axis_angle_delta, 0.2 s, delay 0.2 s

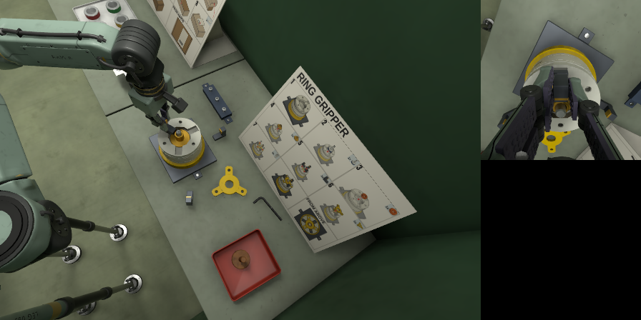R 554 173 149, 0 0 -100, 81 59 0, 15. Base. Camera 537 -190 760, 24 27 -93, 90 -42 11

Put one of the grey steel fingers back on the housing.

position: 0.0 0.0 -0.9; gripper: 0.0
base: 0.0 0.0 0.0
